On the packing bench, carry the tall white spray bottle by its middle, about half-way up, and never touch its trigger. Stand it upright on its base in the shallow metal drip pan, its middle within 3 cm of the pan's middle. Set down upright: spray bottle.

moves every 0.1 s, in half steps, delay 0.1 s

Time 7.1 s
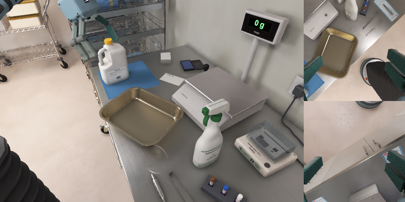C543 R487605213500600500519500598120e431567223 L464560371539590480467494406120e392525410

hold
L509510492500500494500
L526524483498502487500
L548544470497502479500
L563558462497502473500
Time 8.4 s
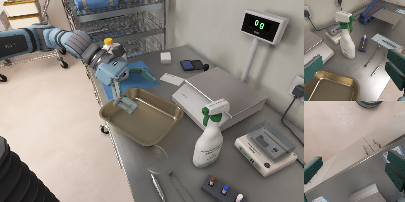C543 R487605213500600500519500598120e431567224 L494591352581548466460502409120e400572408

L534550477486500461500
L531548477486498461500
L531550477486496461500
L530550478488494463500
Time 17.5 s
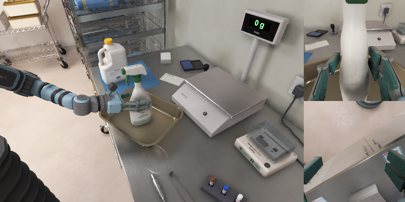C543 R487605213500600500519500598120e431567224 L484628395589525539541499409077e377601391

hold
hold
L499502501500500500533
L487502497
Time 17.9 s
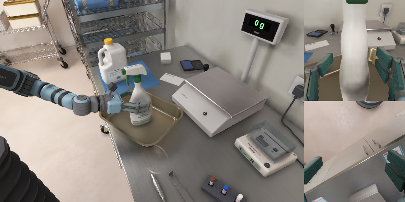C543 R487605213500600500519500598120e431567224 L484628395589525539541499409087e377601391

L471500488499500501500
L449492479
L430482470
L419474465
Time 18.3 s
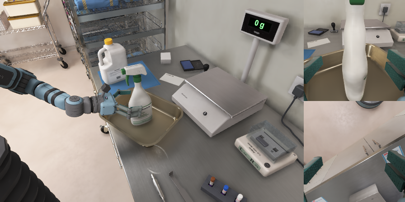C543 R487605213500600500519500598120e431566224 L471626389588526539540499409120e369598393

L420470464
L431472469
L448478478
L472486489
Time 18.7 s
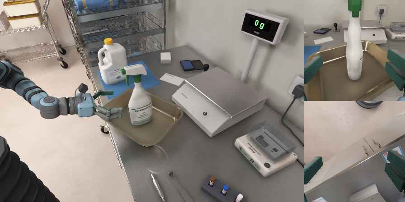C543 R487605213500600500519500598120e431566223 L459621384588526539540499408120e359593395

L490494496
hold
hold
hold
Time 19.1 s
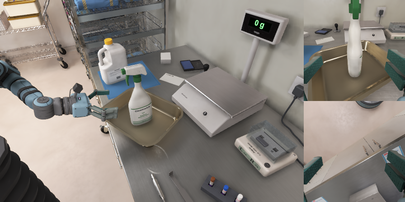C543 R487605213500600500519500598120e431567224 L457620384588526539541499409120e358593394

hold
hold
hold
hold
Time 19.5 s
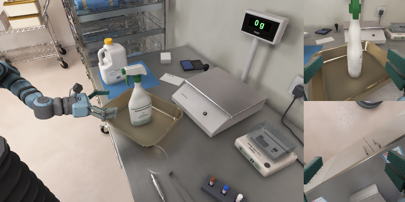C543 R487605213500600500519500598120e431567224 L457620383588526539541499409120e358593394

hold
hold
hold
hold
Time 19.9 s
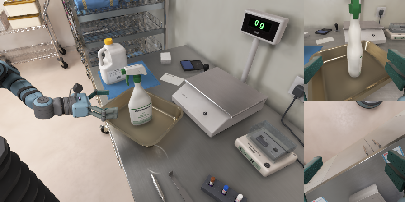C543 R487605213500600500519500598120e431567224 L457620384588526539541499409120e358593394

done
